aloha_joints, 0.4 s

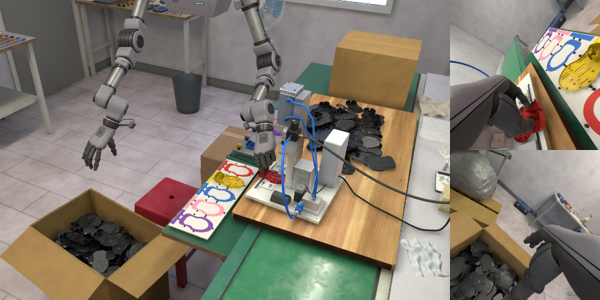R joints 42 -10 24 147 34 -150, 641 -76 51, -1 -11 -99, 100 -9 0, 96, tips 15 -12 123, 26 105 124, 5 106 125, -16 106 122, -40 102 103. L joints -5 26 79 -3 -36 15, 446 535 86, 3 34 -94, -99 -13 -8, 9, tips 15 -29 124, 22 -63 126, 5 -44 74, -11 -40 66, -27 -38 60. Torso joints 580. Base. Camera 1657 929 963, -77 -36 -53, -44 90 2
[-0.088, 0.457, 1.375, -0.048, -0.631, 0.257, 0.10, 0.015, -0.029, 0.124, 0.022, -0.063, 0.126, 0.005, -0.044, 0.074, -0.011, -0.040, 0.066, -0.027, -0.038, 0.060, 0.734, -0.169, 0.417, 2.565, 0.590, -2.621, 1.00, 0.015, -0.012, 0.123, 0.026, 0.105, 0.124, 0.005, 0.106, 0.125, -0.016, 0.106, 0.122, -0.040, 0.102, 0.103, 0.580, 0.000, 0.000, 0.000]

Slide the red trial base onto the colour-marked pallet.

[-0.081, 0.450, 1.345, -0.059, -0.606, 0.258, 0.00, 0.016, -0.034, 0.123, 0.022, -0.054, 0.124, 0.005, -0.044, 0.074, -0.011, -0.040, 0.066, -0.027, -0.038, 0.060, 0.732, -0.169, 0.421, 2.567, 0.592, -2.624, 1.00, 0.015, -0.012, 0.123, 0.026, 0.105, 0.124, 0.005, 0.106, 0.125, -0.016, 0.106, 0.122, -0.040, 0.102, 0.103, 0.580, 0.000, 0.000, 0.000]
